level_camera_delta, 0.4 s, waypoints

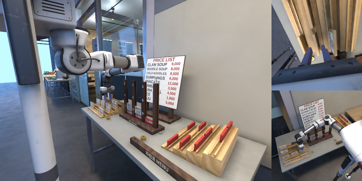R -234 277 1032, 0 100 1, 79 0 61, 32. Base. Camera 391, 0 18 98, 100 1 0

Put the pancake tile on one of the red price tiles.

R500535501 B500500500
